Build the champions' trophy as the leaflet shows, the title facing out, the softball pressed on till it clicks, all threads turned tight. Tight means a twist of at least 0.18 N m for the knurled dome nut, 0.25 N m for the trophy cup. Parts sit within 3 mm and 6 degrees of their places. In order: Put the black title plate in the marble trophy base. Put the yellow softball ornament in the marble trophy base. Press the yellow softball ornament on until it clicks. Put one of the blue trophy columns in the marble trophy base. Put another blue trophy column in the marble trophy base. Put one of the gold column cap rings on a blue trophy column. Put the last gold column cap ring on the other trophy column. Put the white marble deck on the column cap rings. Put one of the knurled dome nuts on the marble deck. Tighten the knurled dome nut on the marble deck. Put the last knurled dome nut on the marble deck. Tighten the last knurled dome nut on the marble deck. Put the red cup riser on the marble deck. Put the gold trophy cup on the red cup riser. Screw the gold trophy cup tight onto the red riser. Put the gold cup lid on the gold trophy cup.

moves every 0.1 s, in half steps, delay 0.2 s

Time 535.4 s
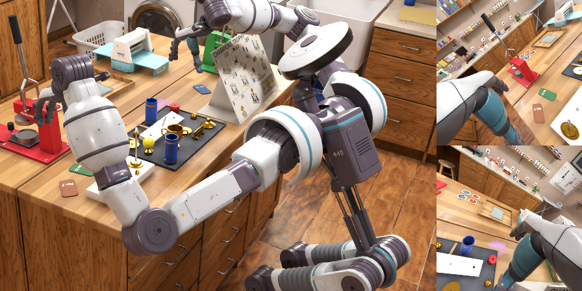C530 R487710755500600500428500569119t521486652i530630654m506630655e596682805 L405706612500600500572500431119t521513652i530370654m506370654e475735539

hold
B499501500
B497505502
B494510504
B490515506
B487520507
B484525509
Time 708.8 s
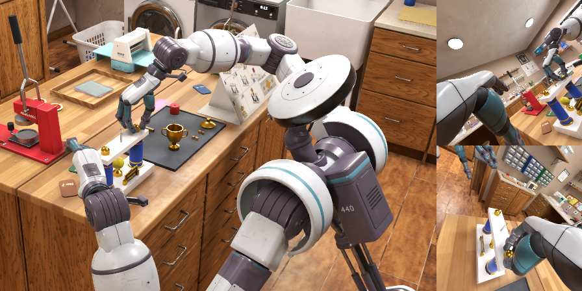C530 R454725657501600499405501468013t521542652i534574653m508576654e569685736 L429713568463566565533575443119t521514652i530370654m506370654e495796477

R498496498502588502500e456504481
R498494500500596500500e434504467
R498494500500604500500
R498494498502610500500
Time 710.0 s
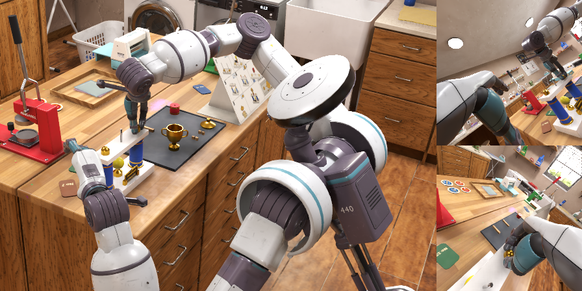C530 R453725657499600499516501599015t521541653i534575654m508576654e538660701 L428713568463566565533575443119t521514652i530370654m506370654e495795477

R502490500500470500500t500501500i500501500m500501500
R502496500500426500500t500500499i500501499m500502500e547496546
R504500501500396500500t500495499i499505499m500506500
R504500501500386500500t500492500i499508500m500508500e580518584
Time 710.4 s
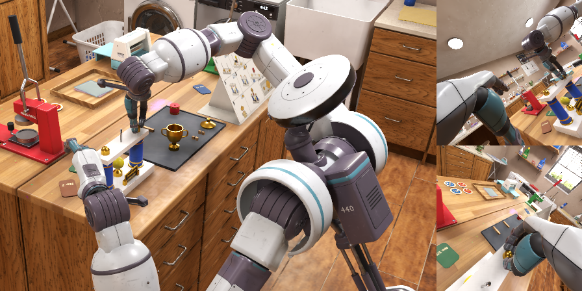C530 R453724657500600500493500600018t521539653i534577654m508578654e541659704 L429713567463566565533575443119t521514652i530370654m506370654e495796477

R502500502500384500500i500506501m501506501
R502500502498384502500t500497501i500502501m501501501e585552590
R504502503498390502500
R504500503498398502500e568566572
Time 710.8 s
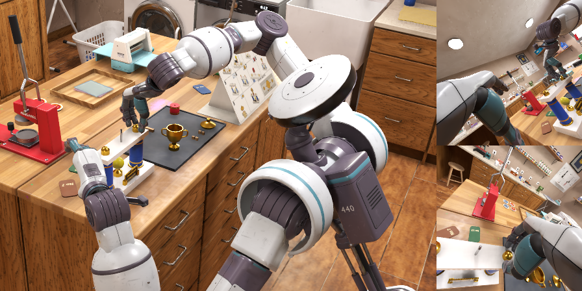C530 R454724656501600501421501562033t521532653i534584654m509585654e557665721 L429713568463566565533575443119t521514652i530370654m506370654e495796477

R501500504496404501500
R499502504496410499500t501500500
R499502504496416499500e519568533
R498502502496418499500
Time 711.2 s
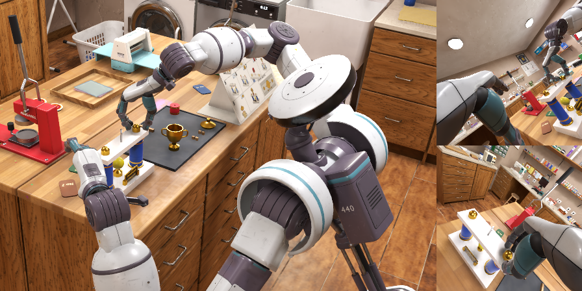C530 R454724657501600501400501495031t521532653i534583654m509584654e567679733 L429713568463566565533575443119t521514652i530370654m506370654e495796477

R498502502496418499500
R500504502498418500500e477566506
R498502502498416500500
R498502502498412498500e446554483
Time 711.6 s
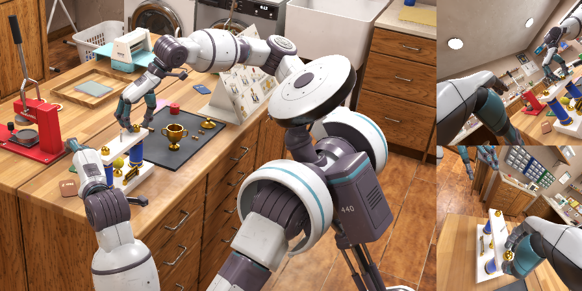C530 R454724657500600501420501440031t522532653i534583654m509584654e566692736 L429713568463566565533575443119t521514652i530370654m506370654e495795477

R498504502499408496500
R498502500499400496500e416540456
R496502497498400498500t500501500m500498500
R496504497498434498500t500505500i500496500m500495500
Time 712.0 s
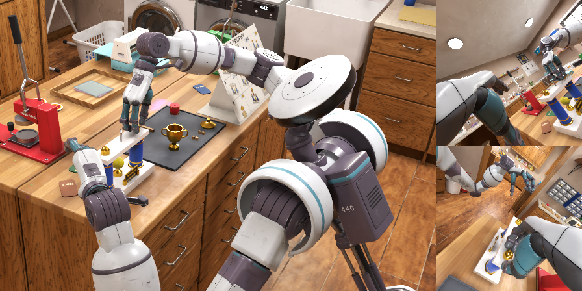C530 R454724658499600501475500403031t522532653i534583654m509584654e552702731 L429713568463566565533575443119t521514652i530370654m506370654e495795477

R498506498501474496500t500508500i500493500m500492500
Rt500509500i500491500m500495500
R502500500502508498500t500503500i500496500m500495500
R502502500502544500500t500498500i500496500m500500499e540484527
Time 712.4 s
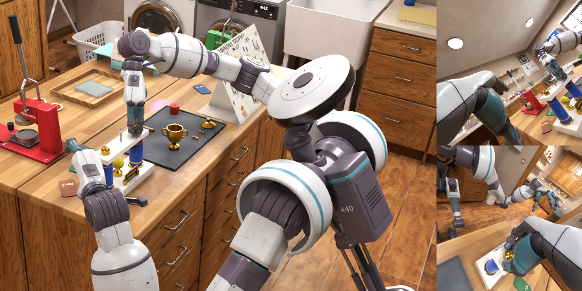C530 R454724658500600500504500400019t521538653i534577654m509578655e544705726 L429713568463566565533575443119t521514652i530370654m506370654e495795477

R502502498500584500500t501511496i499496498m500493497
R506498501498600502500t503525492i498491497m499489495e589464551
R504498501497596504500t504534486i497486494m499484493
R502496498499590504500t505532488e567444525
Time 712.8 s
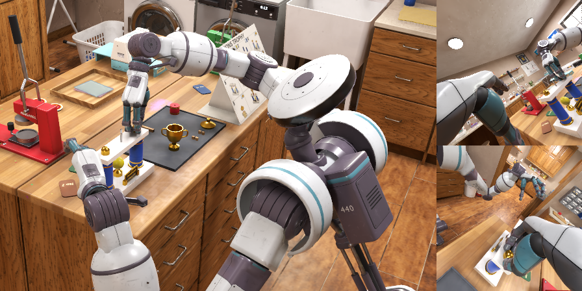C530 R454725657501600501457501410015t521540652i533575654m509576654e556700733 L429713568463566565533575443119t521514652i530370654m506370654e495796477

R500496498500586502500i498485495m499484493
R500496498497584504500e540434502
R500496498497584504500
R500496498499582504500t504530488i497486495
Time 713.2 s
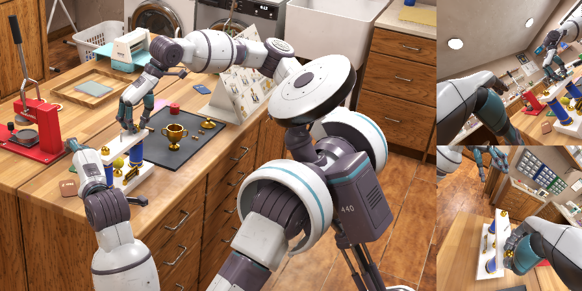C530 R454725657501600500412501453013t521542652i534574654m508575654e567688736 L429713568463566565533575443119t521514652i530370654m506370654e495796477

R500496498502582502500t503527489i497487495m500486494e489460482
R498496498502588500500t503525491i498488496m500487495e456504481
R498496498500594500500t503523492i498489496m500488495e434510469
R498496498500602500500
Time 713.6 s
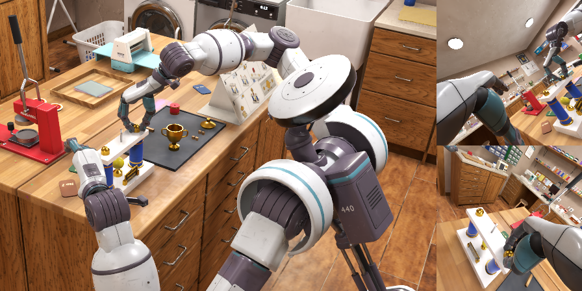C530 R454725657501600499401501513013t521542652i534575654m508576654e565681733 L429713567463566565533575443119t521514652i530370654m506370654e495795477

R498496498502610500500t502520493i498490496m500489495e422446431
R498496498504614499500
R498496498504614499500e422430407
R498496498502614498500t502523492i497489496m500488495e436404393
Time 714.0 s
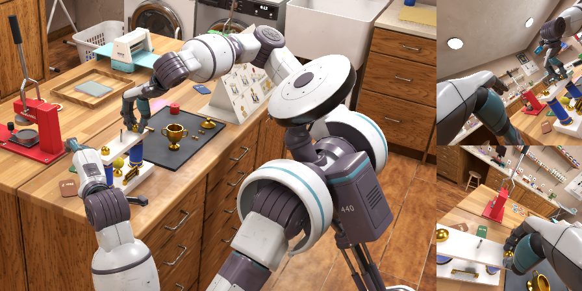C530 R454725657500600498439501579013t522541653i534575654m509575654e550675721 L429713568463566565533575443119t521514652i530370654m506370654e495795477

R498496500502616498500t503527490i497488496m499486494e442420396
R500494500502590498500e454448418
R500494500502546498500
Rt502526490i498487495
